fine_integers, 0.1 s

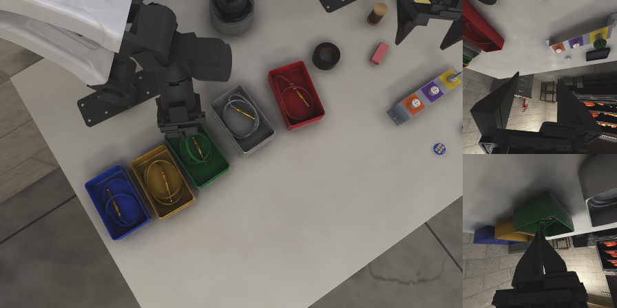R 220 -216 55, 61 -25 -75, 33 94 -5, 3. L 289 224 168, 50 -33 -80, 57 82 3, 75. Camera 418 -210 720, -18 8 -98, 46 89 -1
21977,-21566,5547,3913,23950,-2100,268,28921,22404,16794,7641,23915,-2199,7500

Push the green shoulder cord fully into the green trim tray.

22758,-22981,3857,4191,23876,-2106,1768,28930,22398,16807,7642,23914,-2199,7500
